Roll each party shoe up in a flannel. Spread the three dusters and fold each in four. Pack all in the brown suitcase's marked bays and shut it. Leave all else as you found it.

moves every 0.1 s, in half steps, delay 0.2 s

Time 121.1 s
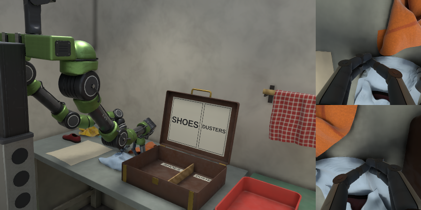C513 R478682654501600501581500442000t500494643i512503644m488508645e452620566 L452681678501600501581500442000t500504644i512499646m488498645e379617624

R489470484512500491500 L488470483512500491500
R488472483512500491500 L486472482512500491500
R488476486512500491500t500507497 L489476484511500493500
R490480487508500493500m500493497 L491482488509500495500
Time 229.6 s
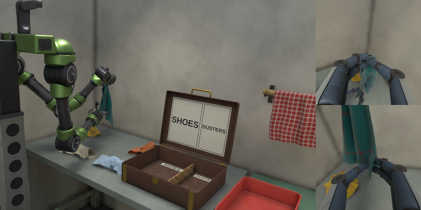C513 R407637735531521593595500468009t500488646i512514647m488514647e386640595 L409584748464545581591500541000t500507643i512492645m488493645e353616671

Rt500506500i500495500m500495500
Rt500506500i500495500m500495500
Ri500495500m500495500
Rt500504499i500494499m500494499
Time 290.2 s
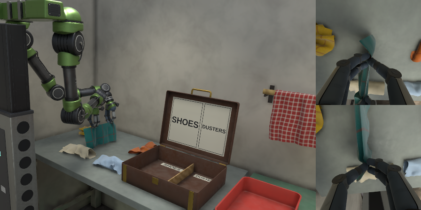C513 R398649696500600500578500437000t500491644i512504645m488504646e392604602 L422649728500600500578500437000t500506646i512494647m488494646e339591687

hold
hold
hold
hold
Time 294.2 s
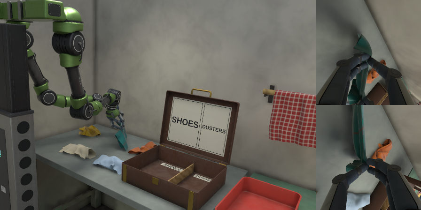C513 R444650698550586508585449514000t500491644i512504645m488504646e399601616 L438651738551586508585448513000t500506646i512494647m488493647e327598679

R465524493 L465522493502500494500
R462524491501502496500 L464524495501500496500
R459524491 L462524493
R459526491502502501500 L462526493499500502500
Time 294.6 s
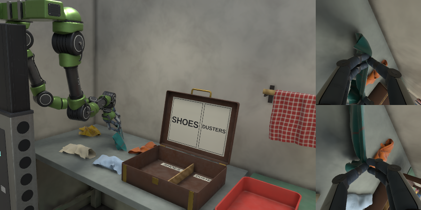C513 R439654697555583509582445514000t500491644i512504645m488504646e397602613 L433654737555583509582444513000t500506646i512494647m488493647e322600676

R459528491501500506500 L461526492499500504500
R459528491500500510500 L461526492498500509500
R459528491499500512500 L459526494499500512500
R459528491497500513500 L459526494499500514500
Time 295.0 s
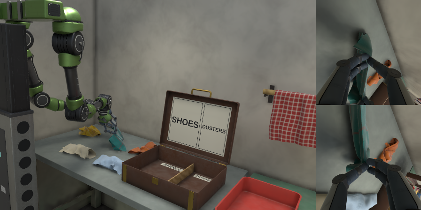C513 R433659696555583508582445513000t500491644i512504645m488504646e395602610 L426659736555583509582444513000t500506646i512494647m488493647e318601674

R457530490497500513500 L459528494499500514500
R456530491499500512500 L461528492499500512500
R456530491500500510500 L459528494498500509500
R457530490 L458530493499500504500
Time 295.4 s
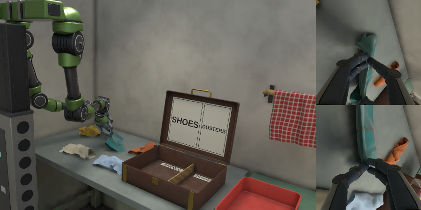C513 R426664695549587508586451514000t500491644i512504645m488504646e394603610 L419664735549587508586451514000t500506646i512494647m488493647e315602672

R457532490500502503500 L459530494500500500500
R459532491500502497500 L462532493501500496500
R461534492502502494500 L462532493502500494500
R462532491502500491500 L464532495503500492500
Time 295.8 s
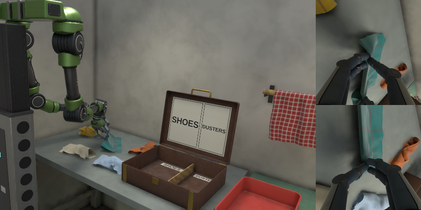C513 R419669694545589507588454515000t500491644i512504645m488504646e393603608 L412669734546589507588454514000t500506646i512494647m488493647e312603670

R462532491502500491500 L465530493502500491500
R465530490 L465530493
R466528492501500496500 L466528494501500493500
R466526492502500497500 L469524494
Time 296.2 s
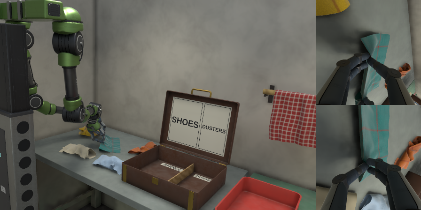C513 R413675693549587508585450514000t500491644i512504645m488504646e392603607 L406675733549587508586450513000t500506646i512494647m488493647e309603667

R466524492 L469520494
R469520491 L469518494
R469516491 L472514494
R473512492 L474512495
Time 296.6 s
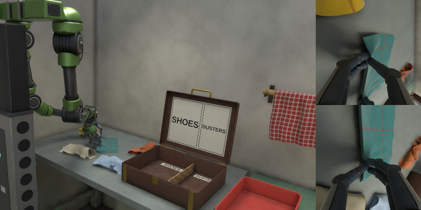C513 R407679692552585508584448514000t500491644i512504645m488504646e391603606 L401680732552585508584447513000t500506646i512494647m488493647e307603666

R475510493 L478510496
R484508495
hold
L497500498
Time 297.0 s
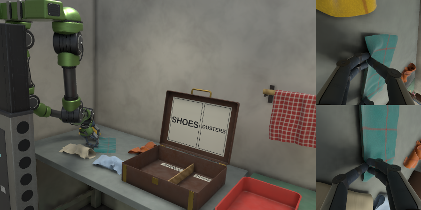C513 R402682692552585509584448514000t500491644i512504645m488504646e390603606 L396682731552585508584447513000t500506646i512494647m488493647e305604664

L498500499
hold
Rt500509496 Li500511495
Rt500504498i500499499m500497498 Lt500493495i500505496m500504497
Rt500493500i500510501m500509500 Lt500507499i500493499m500493500
Rt500486502i500517502m500517501 Lt500516500i500485500m500486500
Rt500485502i500517502m500519501 Lt500518500i500484500m500485500
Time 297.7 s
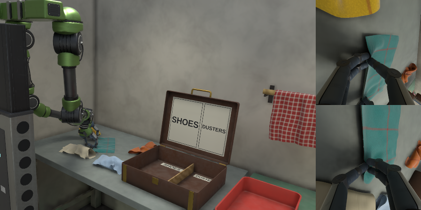C513 R401682691551585509584448514000t500491644i512504645m488504646e390603606 L395683731552585508584447513000t500506646i512494647m488493647e305604664

Rt500490501m500513501 Lt500513501
Ri500505500m500506500 Li500494500m500495500
Rt500499500 Li500498500
hold
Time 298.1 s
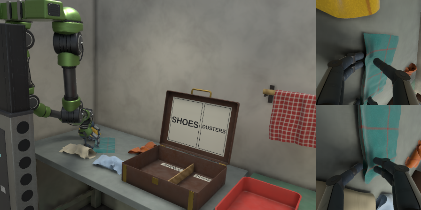C513 R401682691551585508584448514026t500478646i512521647m488521647e390603606 L395683731552585508584447513025t500522645i512480646m488480646e305604664

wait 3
R498496499 L498496499
R492486497 L495492496
R485474496 L490484497
R475454496502504501500 L485474496
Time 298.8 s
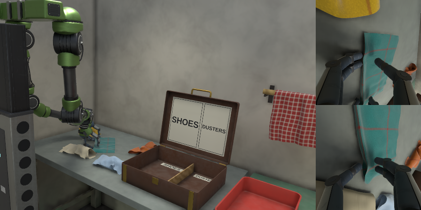C513 R401682691551585509584448514028t500477645i512522647m488522647e390603606 L395682731552585508584447513028t500523646i512478646m488478646e305604664

R470440497502508504500 L481466495
R477436500506514512500 L478460496502500501500
R489442504511522519500 L476460494
R503454510513528523500 L478458498505502504500
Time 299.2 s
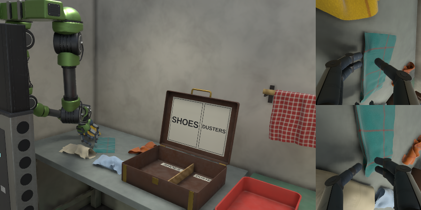C513 R397674691550586508585449511028t500477645i512522647m488522647e390603604 L393678731552585508584447513028t500523646i512478646m488478646e303604661

R510462513514530524500 L481458498508504506500
R513468515514530524500 L484456501511508509500
R516472515514528524500 L486458499511510511500
R517474513514528524500 L489460501513510513500
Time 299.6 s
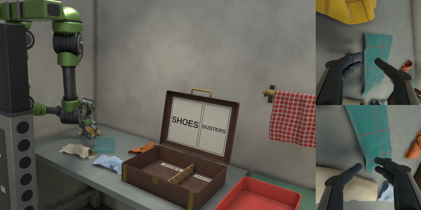C513 R397667693540591507592461493028t500477645i512522647m488522647e390604602 L389671731550586510585449510028t500523646i512478646m488478646e300604657

R517474513514530524500 L490462503516512512500
R516476512514530524500 L493466502516512512500
R517476513514532521500 L495466504516512512500
R519478512514532518500 L496468505515512514500
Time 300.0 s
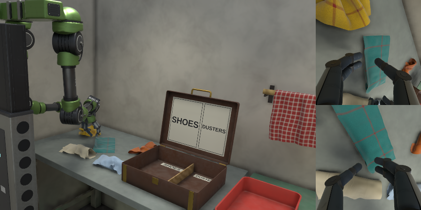C513 R400662696527596509594476474028t500477645i512522647m488522647e391604600 L387664731545588514589455500028t500523646i512478646m488478646e298604654

R520478513515534517500 L495468504515512514500
R519478515512536514500 L495468504515510514500
R519480512511538511500 L495468504516510512500
R519482512509538507500 L495468504516510512500
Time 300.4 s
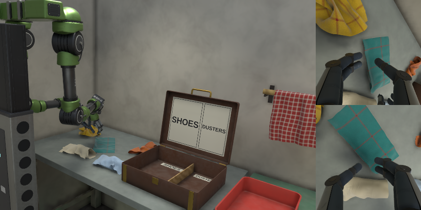C513 R403659698518597513588489455028t500477645i512522647m488522647e391604599 L386659732538590519592463490028t500523646i512478646m488478646e298604654

R519486512509540505500 L495468504516512512500
R519486512508540503500 L495468504515512514500
R519488512507540501500 L495468504515512514500
R519488512506540499500 L495468504515510514500
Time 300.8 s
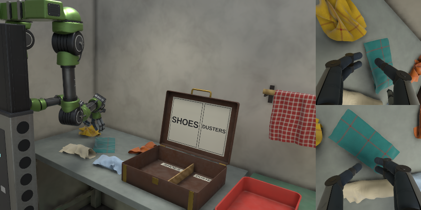C513 R406656701517598514576496435028t500477645i512522647m488522647e391604597 L385654733533591526594471481028t500523646i512478646m488478646e297604654

R519490512505540496500 L495470504516510512500
R520490510505540496500 L495468504516512512500
R520490510504540495500 L495468504516512512500
R520490510504540495500 L495468504515512514500
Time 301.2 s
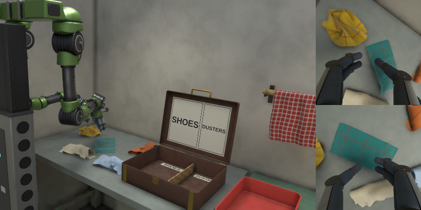C513 R410654703520597513558499418028t500477645i512522647m488522647e391604597 L384649735528591532594481473028t500523646i512478646m488478646e298604654

R519490512504540495500 L495470504515510514500
R519492512504540495500 L495470504515512514500
R519490512504540495500 L495470504514510511500
R515492509502534497500 L494474501513510510500
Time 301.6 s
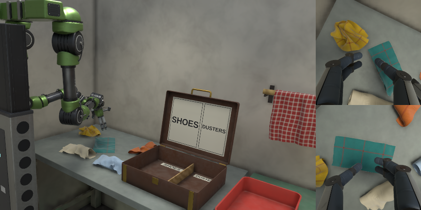C513 R413653705525596509536499407028t500477645i512522647m488522647e391604598 L383643736523589538593491465028t500523646i512478646m488478646e298604655

R512494507502526497500 L494480501509508507500
R506496502501516498500 L497488500
L498492499503502502500
hold
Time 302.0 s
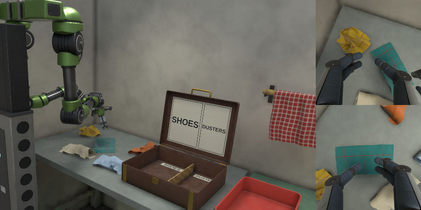C513 R416651707529596505518500402028t500477645i512522647m488522647e392604601 L382639736520588543591499459028t500523646i512478646m488478646e298604655

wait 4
R501500498
R502500497
hold
hold
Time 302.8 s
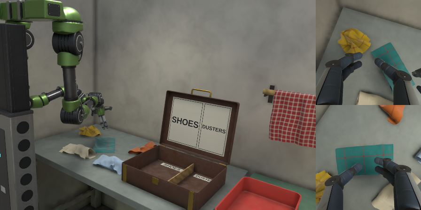C513 R416651707529596505516500401028t500477645i512522647m488522647e392604602 L382639736520588544591500459028t500523646i512478646m488478646e298604656

hold
R499510502499500502500t500496500i500504500m500504500
R496526505498502506500t500494500i500506500m500506500
R496546512497502513500
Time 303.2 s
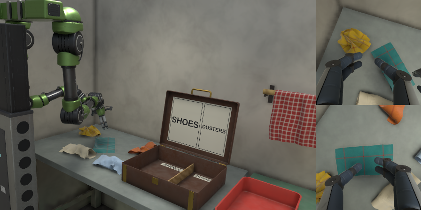C513 R417651707529596505516500401029t500477645i512522647m488522647e392604602 L382639736520588544591500459028t500523646i512478646m488478646e298604656

R495560516498504519500m500503500
R494568518498504522500
R494570518498504522500
R494572518498504522500
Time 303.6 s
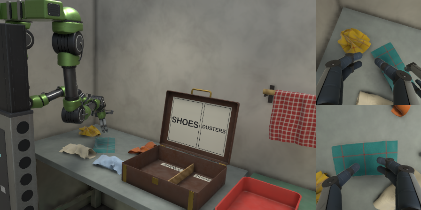C513 R416660709521598502514499401040t500471646i512528647m488528647e392603605 L382639736520588544591500459028t500523646i512478646m488478646e298604656

R493572515497502520500
R496572512498502519500
R498570509499502517500
R499562504500502513500
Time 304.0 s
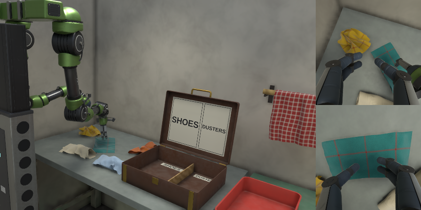C513 R415673712509600500512499401040t500471646i512528647m488528647e394602611 L382639736520588544591500459028t500523646i512478646m488478646e298604656

R499546502500500510500
R500528497
hold
hold
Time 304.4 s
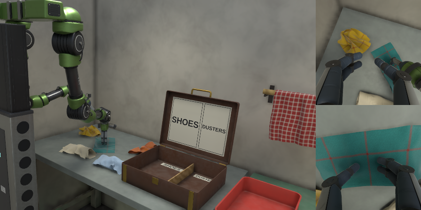C513 R414683714501600500512500401040t500471646i512528647m488528647e396601616 L382639736520588544591500459028t500523646i512478646m488478646e298604656

R498498499
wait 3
R498500499
R498502499
R498506499
R501506498
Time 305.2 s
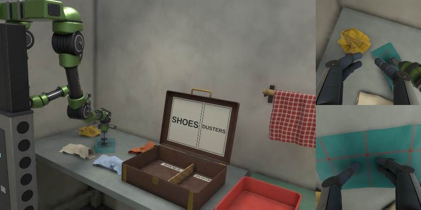C513 R414684713500600500512500401040t500471646i512528647m488528647e396601616 L382639736520588544591500459028t500523646i512478646m488478646e298604656

R501506498
R500506497
R500508497
hold
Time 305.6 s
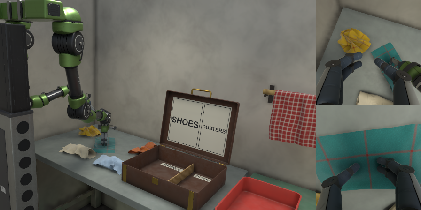C513 R414685714500600500512500401040t500471645i512528647m488528647e396601617 L382639736520588544591500459028t500523646i512478646m488478646e298604656

R500506497 L500500500
hold
R500504497
hold
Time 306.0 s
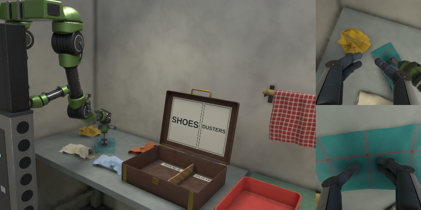C513 R414685714500600500512500401040t500471645i512528646m488528646e396601617 L382639736520588544591500459028t500523646i512478646m488478646e298604656

hold
Rt500504500i500496500m500496500
Ri500495500
Rt500505500m500495500
Rt500505500i500495500m500496500
